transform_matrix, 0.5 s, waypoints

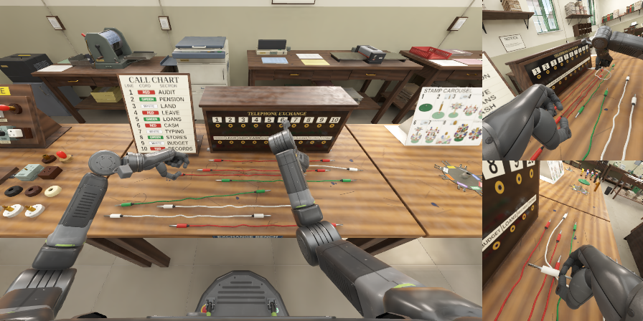R 543 -221 77, 32 7 -95, -11 -99 -11, 0, tips 17 37 106, 19 52 108, 7 45 63, -10 43 56, -22 42 51. L 452 210 153, 1 -52 -85, -77 54 -34, 7, tips 18 -31 106, 18 -62 108, 6 -44 74, -10 -40 66, -21 -39 60. Base. Head 0 46. Camera 83 3 610, 68 0 -73, 0 -100 0
right matrix: 0.941 -0.112 0.318 0.543 -0.141 -0.987 0.070 -0.221 0.306 -0.111 -0.945 0.077; gripper: 0.000; thumb: 0.017 0.037 0.106; index: 0.019 0.052 0.108; middle: 0.007 0.045 0.063; ring: -0.010 0.043 0.056; little: -0.022 0.042 0.051
left matrix: -0.636 -0.772 0.010 0.452 -0.662 0.538 -0.522 0.210 0.397 -0.339 -0.853 0.153; gripper: 0.007; thumb: 0.018 -0.031 0.106; index: 0.018 -0.062 0.108; middle: 0.006 -0.044 0.074; ring: -0.010 -0.040 0.066; little: -0.021 -0.039 0.060
base: 0.000 0.000 0.000
head: 0.001 0.800

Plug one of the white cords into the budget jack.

right matrix: 0.939 -0.131 0.319 0.606 -0.157 -0.986 0.058 -0.240 0.307 -0.104 -0.946 0.066; thumb: 0.019 0.051 0.098; index: 0.022 0.040 0.099; ring: -0.010 0.043 0.055
left matrix: -0.636 -0.771 0.010 0.452 -0.661 0.538 -0.523 0.195 0.398 -0.339 -0.852 0.154; index: 0.018 -0.063 0.108; ring: -0.010 -0.041 0.067
